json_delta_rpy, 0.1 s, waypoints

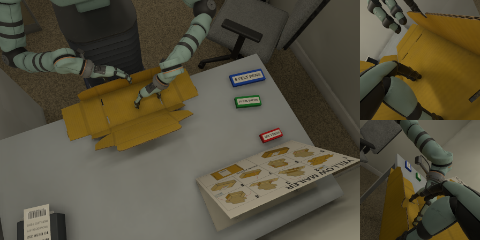R 384 -15 883, 16 34 -93, 41 83 37, 81, tips 15 -7 104, 18 89 104, 3 89 105. L 472 72 813, 9 -1 -100, -3 100 -1, 79, tips 14 6 103, 17 -83 106, 4 -90 105. Base. Camera 928 -45 1760, -32 20 -93, 39 92 6

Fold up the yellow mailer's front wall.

{"right": {"position": {"x": 53.1, "y": -18.1, "z": -26.0}, "rotation": {"roll": -12.2, "pitch": 6.1, "yaw": -10.7}, "thumb": {"thumb_x": -9.2, "thumb_y": 0.1, "thumb_z": -2.2}, "index": {"index_x": -0.4, "index_y": 0.3, "index_z": 0.3}, "middle": {"middle_x": 0.4, "middle_y": -0.6, "middle_z": 0.0}}, "left": {"position": {"x": -1.5, "y": 1.3, "z": -8.6}, "rotation": {"roll": 1.5, "pitch": -0.2, "yaw": -0.4}, "grip": 0.95, "thumb": {"thumb_x": 2.0, "thumb_y": 0.4, "thumb_z": 0.1}, "index": {"index_x": 3.0, "index_y": 3.0, "index_z": 0.0}, "middle": {"middle_x": 0.0, "middle_y": 0.5, "middle_z": 0.2}}, "base": {"forward": -0.1, "left": -0.2, "turn_left": 0.0}}
